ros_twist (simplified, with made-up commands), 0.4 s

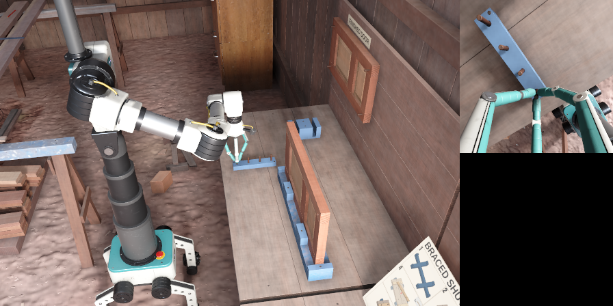R 480 89 807, 0 1 -100, -89 -45 0, 6, tips 0 -9 200, 8 4 200, -9 5 200. Base. Camera 379 -1345 1972, 4 79 -62, 99 -9 -5

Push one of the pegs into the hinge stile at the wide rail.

twist: {linear: {x: 0.000, y: 0.000, z: 0.000}, angular: {x: 0.00, y: 0.00, z: 0.00}}
gripper: {position: 0.000}
thumb: {thumb_x: 0.000, thumb_y: 0.019, thumb_z: -0.009}
index: {index_x: -0.027, index_y: -0.014, index_z: -0.014}
middle: {middle_x: 0.028, middle_y: -0.017, middle_z: -0.014}
cmd_vel: {linear: {x: 0.000, y: 0.000}, angular: {z: 0.000}}
